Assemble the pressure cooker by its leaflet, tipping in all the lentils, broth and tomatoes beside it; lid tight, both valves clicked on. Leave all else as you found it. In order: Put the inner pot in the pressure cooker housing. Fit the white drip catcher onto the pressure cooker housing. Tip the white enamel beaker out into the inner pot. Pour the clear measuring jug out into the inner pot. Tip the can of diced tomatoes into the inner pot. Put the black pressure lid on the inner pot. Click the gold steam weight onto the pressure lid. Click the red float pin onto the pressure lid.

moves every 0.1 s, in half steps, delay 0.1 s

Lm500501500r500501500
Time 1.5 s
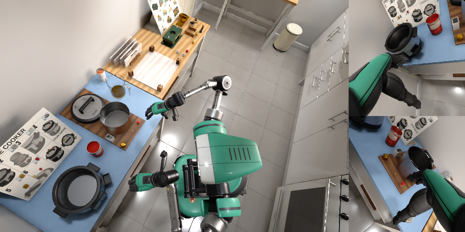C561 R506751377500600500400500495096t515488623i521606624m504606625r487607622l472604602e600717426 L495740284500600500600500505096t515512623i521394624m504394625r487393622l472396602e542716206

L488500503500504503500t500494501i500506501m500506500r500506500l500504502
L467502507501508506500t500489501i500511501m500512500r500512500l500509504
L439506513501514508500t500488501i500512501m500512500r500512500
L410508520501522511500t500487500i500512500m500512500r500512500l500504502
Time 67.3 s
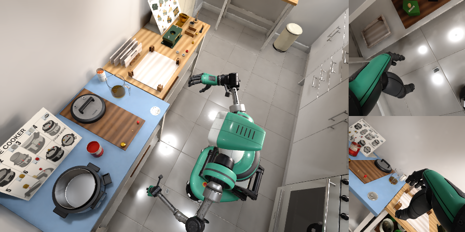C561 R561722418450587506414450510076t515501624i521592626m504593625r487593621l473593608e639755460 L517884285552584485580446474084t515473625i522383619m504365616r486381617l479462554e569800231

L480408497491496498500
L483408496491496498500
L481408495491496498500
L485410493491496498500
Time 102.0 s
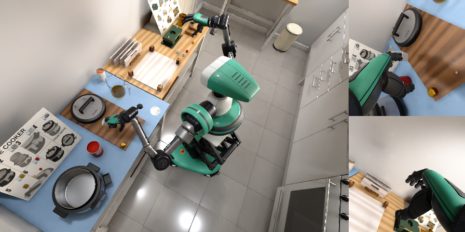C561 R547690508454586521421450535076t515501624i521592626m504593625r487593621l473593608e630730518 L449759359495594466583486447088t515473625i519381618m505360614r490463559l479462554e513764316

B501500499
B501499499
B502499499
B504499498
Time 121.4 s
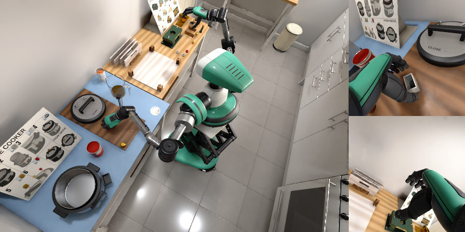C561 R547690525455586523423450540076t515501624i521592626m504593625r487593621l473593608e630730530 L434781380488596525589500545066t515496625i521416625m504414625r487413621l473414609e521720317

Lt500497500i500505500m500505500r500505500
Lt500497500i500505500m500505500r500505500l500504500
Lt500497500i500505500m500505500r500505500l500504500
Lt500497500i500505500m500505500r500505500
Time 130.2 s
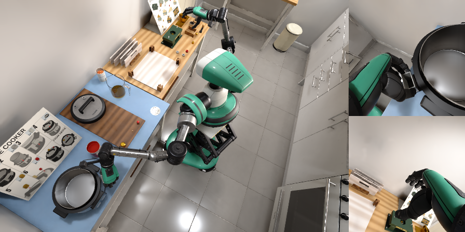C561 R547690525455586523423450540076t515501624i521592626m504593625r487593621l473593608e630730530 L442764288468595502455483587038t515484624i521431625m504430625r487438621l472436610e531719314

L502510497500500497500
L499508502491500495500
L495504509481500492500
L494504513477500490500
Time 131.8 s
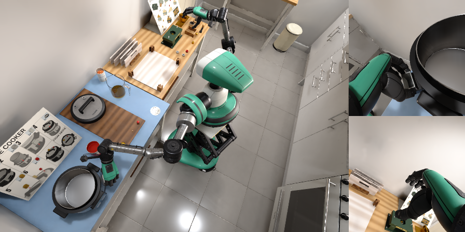C561 R547690525455586523423450540076t515501624i521592626m504593625r487593621l473593608e630730530 L441771289476596486454501589038t515484624i521431625m504430625r487438621l472436610e526718316

hold
L499500502
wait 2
Lt502484498i499510498m501507498
Lt500496500i500502500m500502500
Lt500501500i500499500m500499500r500499500l500499500
Lt500501500i500499500m500499500r500498500l500498500
Lt500502500i500499500m500498500r500497500l500497500
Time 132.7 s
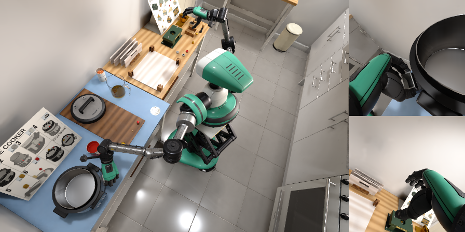C561 R547690525455586523423450540076t515501624i521592626m504593625r487593621l473593608e630730530 L441771290476596487454501589043t514486625i521428626m504427626r487436622l472434610e526718316

Lt500502500i500498500m500498500r500497500l500497500
Lt500505499i500491499m500492499r500491500l500491500
Lt500509499i500484499m500487499r500481500l500482500
Lt501512500i500483500m500484500r500481501l500480500
Lt501515500i500484500m500483500r500479500l500482497
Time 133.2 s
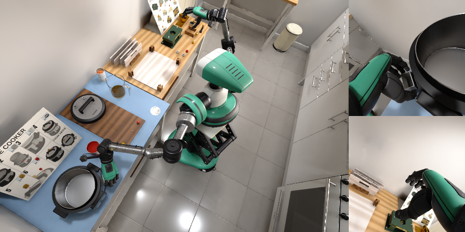C561 R547690525455586523423450540076t515501624i521592626m504593625r487593621l473593608e630730530 L441771290476596487454501589061t514493624i521416625m504417625r487422622l472420610e526718316

Lt501515500i500486500m500484500r500480500l501486495
Lt500508500i500490500l501489496
Ll501494498
hold
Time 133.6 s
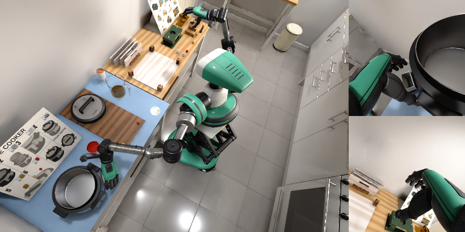C561 R547690525455586523423450540076t515501624i521592626m504593625r487593621l473593608e630730530 L441771290476596487454501589095t515508624i521398625m504399625r487399622l472400605e526718316

Ll500499499
Ll499498499
L504494501
L515480507
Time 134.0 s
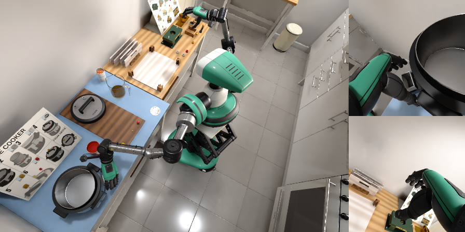C561 R547690525455586523423450540076t515501624i521592626m504593625r487593621l473593608e630730530 L441770290476596487454501589095t515508624i521398625m504399625r487398622l472401605e526718316

L526462516
L531446525499504502500
L517436537498510503500
L472434554498524509500
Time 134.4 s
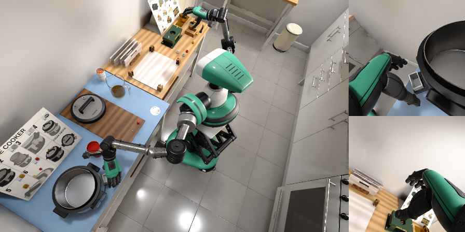C561 R547690525455586523423450540076t515501624i521592626m504593625r487593621l473593608e630730530 L446760295474596486457501590095t515508624i521398625m504399625r487398622l472400605e533714315

L431438570498534512500
L413440577497538513500
L412438575496540515500
L413436574495542516500
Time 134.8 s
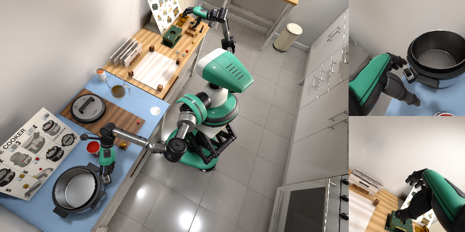C561 R547691525455586523423450540076t515501624i521592626m504593625r487593621l473593608e630730530 L429746311463592493483500599095t515508624i521398625m504399625r487398622l472400605e525714318

L412436575496540517500
L412438575496540517500
L412442578498542516500
L414446585499542517500
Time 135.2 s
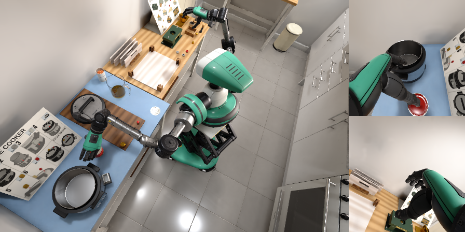C561 R547690525455586523423450540076t515501624i521592626m504593625r487593621l473593608e630730530 L413734326453588502509502600095t515508624i521398625m504399625r487398622l472400605e514716323

L421454593501542518500
L429464602501544518500
L435472610503544518500
L442484618508542516500
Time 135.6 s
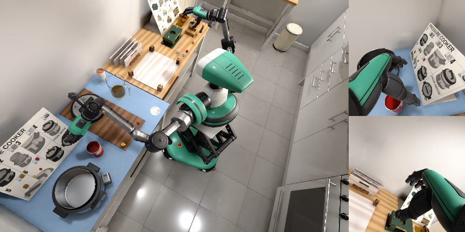C561 R547690525455586523423450540076t515501624i521592626m504593625r487593621l473593608e630730530 L395724351446582522543504590095t515508624i521398625m504399625r487398622l472400605e502723330

L448494622509542515500
L454500625510542516500
L459506626512542514500
L466514626512542514500
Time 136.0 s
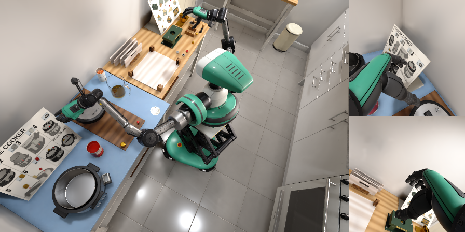C561 R547690525455586523423450540076t515501624i521592626m504593625r487593621l473593608e630730530 L386724375448575541566504575095t515508624i521398625m504399625r487398622l472400605e491735341

L473526627513542513500
L484540623514542508500e486522524
L495554619515544507500e494524513
L508566611516542505500e499526504
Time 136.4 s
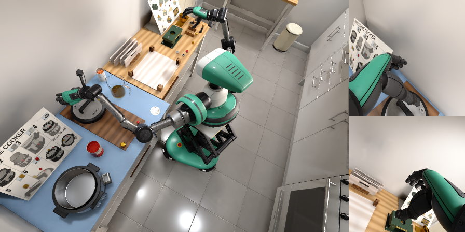C561 R547690525455586523423450540076t515501624i521592626m504593625r487593621l473593608e630730530 L383731406462566565588503547095t515508624i521398625m504399625r487398622l472400605e487742347

L515576606516540502500e502528504
L520582603516540500500
L523586600516538500500
L523590600516538500500
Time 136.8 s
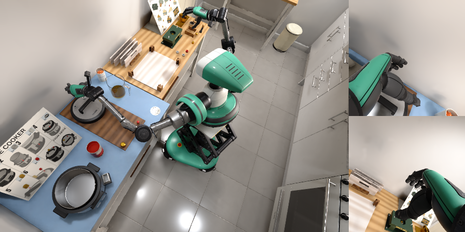C561 R547690525455586523423450540076t515501624i521592626m504593625r487593621l473593608e630730530 L388748429484557580598500520095t515508624i521398625m504399625r487398622l472400605e487750350

L523588600516538500500
L523588600517538498500
L524584598516538500500
L522578591513534500500
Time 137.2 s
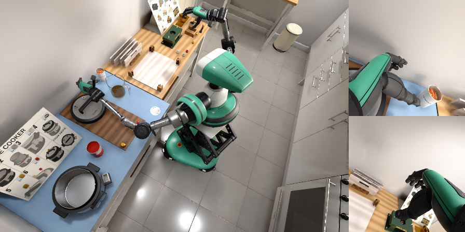C561 R547690525455586523423450540076t515501624i521592626m504593625r487593621l473593608e630730530 L394766451509547588600499491095t515508624i521398625m504399625r487398622l472400605e486762364

L519568579511530499500
L514550560510522500500
L508530537506514502500
L505514517502506501500
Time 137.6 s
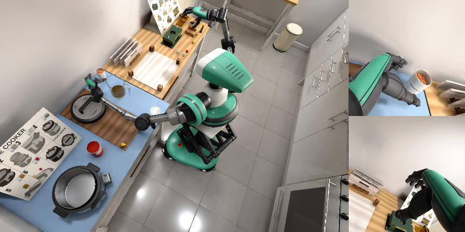C561 R547691525455586523423450540076t515501624i521592626m504593625r487593621l473593608e630730530 L398777465524541588597500474095t515508624i521398625m504399625r487398622l472400605e485767379

hold
hold
hold
L498508512t500496500i500504500m500504500r500502500l500504502
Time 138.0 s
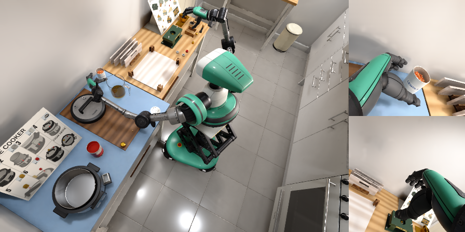C561 R547690525455586523423450540076t515501624i521592626m504593625r487593621l473593608e630730530 L398778465524541588596500473094t515508624i521399626m504399625r487398622l472400605e485767380

L497516526t500495500i500505500m500505500r500504500
L500520536t500495500m500505500l500504502
L504520539t500496500i500504500m500505500r500504500l500504502
L507518536500498500500t500495500i500504500m500505500r500504500l500504502
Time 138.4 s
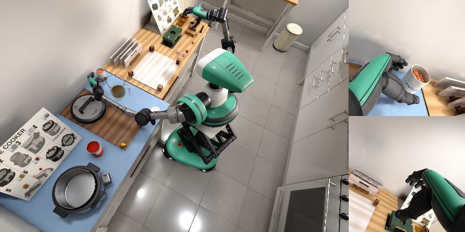C561 R547691525455586523423450540076t515501624i521592626m504593625r487593621l473593608e630730530 L398782472525541588596500473082t515502624i521404626m504405625r487403622l472405607e485767386

L508514529t500495500i500504500m500505500r500504500l500504502
L505508517t500496500i500504500m500505500r500504500l500505501
Lt500496500i500504500m500505500r500504500l500505501
Lt500496500i500504500m500505500r500504500l500506500
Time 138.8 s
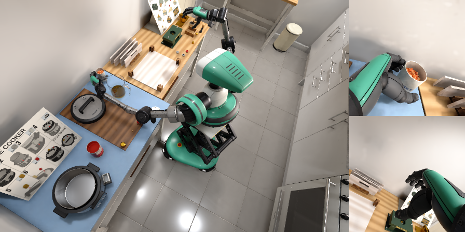C561 R547690525455586523423450540076t515501624i521592626m504593625r487593621l473593608e630730530 L399784476524541588597500474071t515496624i521410626m504411625r487408622l472412609e486768389

Lt500496500i500504500m500505500r500504500l500506500
Lt500496500i500504500m500505500r500504500l500505500
Lt500496500i500504500m500505500r500504500l500505500
Lt500496500i500504500m500505500r500504500l500506500
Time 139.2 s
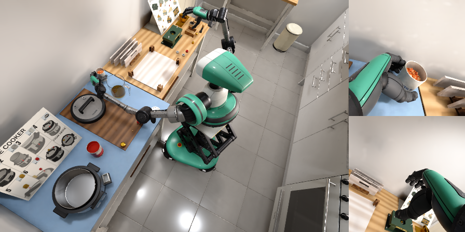C561 R547690525455586523423450540076t515501624i521592626m504593625r487593621l473593608e630730530 L399784476524541588597500474059t515491624i521415626m504418625r487414622l472420609e486768388

Lt500496500i500504500m500505500r500504500l500505500
Lt500496500i500504500m500505500r500505500l500505500
Lt500501500i500505500m500505500r500505500l500505500
Li500505500m500500499r500505500l500505500
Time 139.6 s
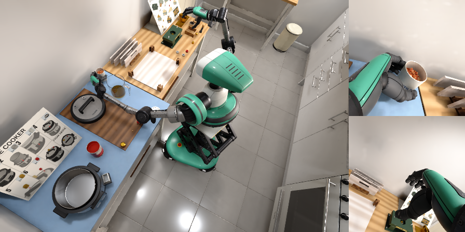C561 R547690525455586523423450540076t515501624i521592626m504593625r487593621l473593608e630730530 L399784476524541588597500474054t515490625i521421626m504422626r488419622l472427609e486768388

Li500505500r500505500l500505500
Li500505500m500499500r500505500l500505500
Li500502500r500506500l500505500
Lt500491499i500504499m500502500l500495500
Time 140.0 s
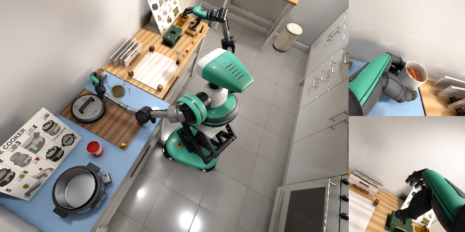C561 R547690525455586523423450540076t515501624i521592626m504593625r487593621l473593608e630730530 L399784476524541588597500474054t515492624i521425626m504421625r487425622l472433609e486768388

Lt501481498i500507498m500504499r500502499
Lt501475497i500510498m500506499r500504499
Lt501477497m500504499
Lt500476497i500513498m500506499r500504499l501501500
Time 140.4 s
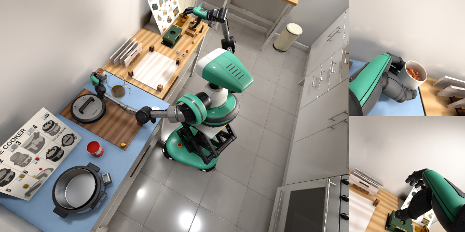C561 R547690525455586523423450540076t515501624i521592626m504593625r487593621l473593608e630730530 L399784476524541588597500474049t516488625i521425625m504423625r487424622l473427609e486768388

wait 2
L501476498t500477496l500501500
L498452493500498500500
L497424472498490503500
L500406446493480505500
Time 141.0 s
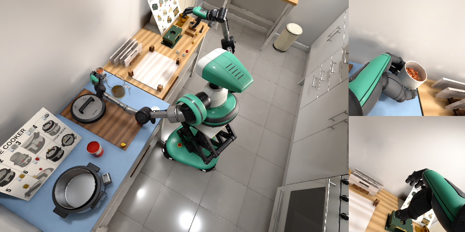C561 R547691525455586523423450540076t515501624i521592626m504593625r487593621l473593608e630730530 L398775474521542588597500477049t515488624i521425625m504423625r487424622l473428609e485766383

L500392426492472507500t501475496i500514498m500507499r501503500l500501500e495468394
L502388417491468508500
L502388414489468507500
L501388416489468507500
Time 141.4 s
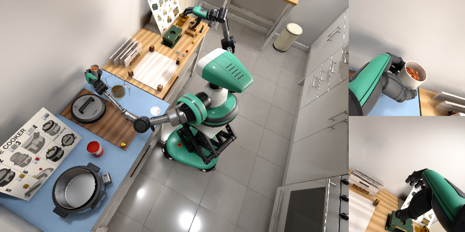C561 R547690525455586523423450540076t515501624i521592626m504593625r487593621l473593608e630730530 L397756459501548588600505497049t515488624i521425626m504423625r487424622l473428609e485758362

L499388415489466507500
L499388415491466508500
L499388415491466508500
L499390415489466507500
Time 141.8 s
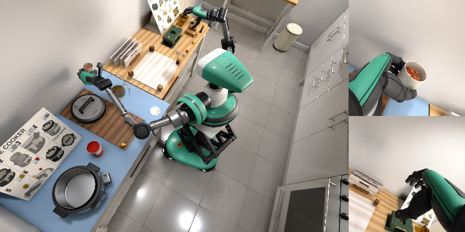C561 R547690525455586523423450540076t515501624i521592626m504593625r487593621l473593608e630730530 L396730438473555579596512524049t515488624i521425626m504423625r488424622l473429609e486748352

L497390413489466507500
L497392413489466507500
L499394412489464507500
L500400408489464507500
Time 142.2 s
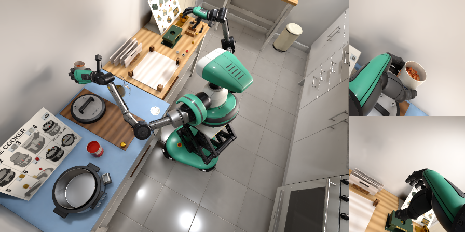C561 R547690525455586523423450540076t515501624i521592626m504593625r487593621l473593608e630730530 L394707419450558565586521547049t515488624i521425626m504423625r488424622l473429609e484741354

L504414398488464506500
L509428389488464503500
L513446378487464500500
L517464373487464500500e516476464
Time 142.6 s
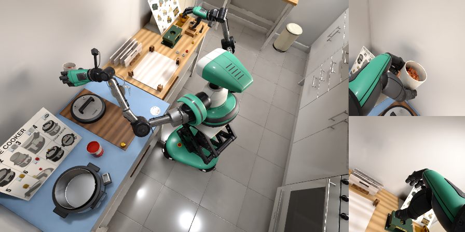C561 R547690525455586523423450540076t515501624i521592626m504593625r487593621l473593608e630730530 L395691395434561543569529566049t515488624i521425626m504423625r488424622l473429609e484736354

L521482371487466497500
L524492368488468496500
L525498369488468496500
L525500369488468496500
